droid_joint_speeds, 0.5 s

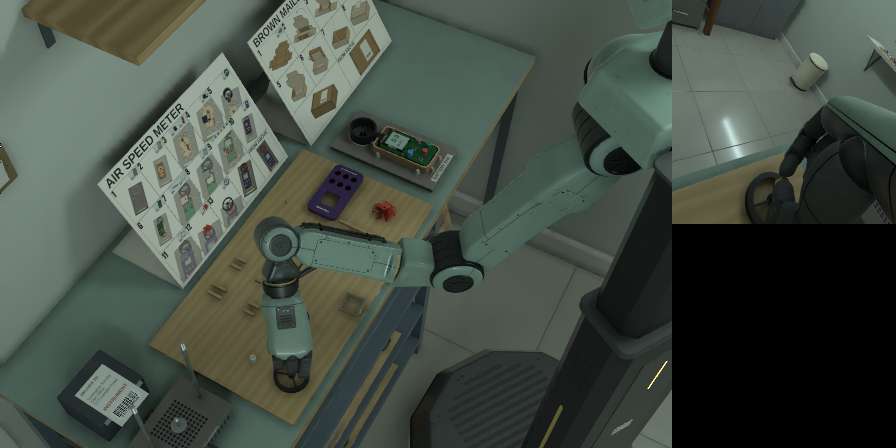R joints -65 26 87 40 -111 -79, 190 517 849, 1 1 -100, -94 35 -1, 0, tips 22 42 129, 25 67 131, 8 53 80, -13 50 72. Torso joints 612. Base. Camera -491 779 2288, 52 -27 -81, -47 -88 -1

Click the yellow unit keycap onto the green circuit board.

[0.55, -0.55, 0.82, -0.10, 0.18, 0.71, 1.00, 0.000, 0.000, 0.000, 0.000, 0.000, 0.000, 0.000, 0.000, 0.000, 0.000, 0.000, 0.000, 0.000, 0.000, 0.000, 0.000]
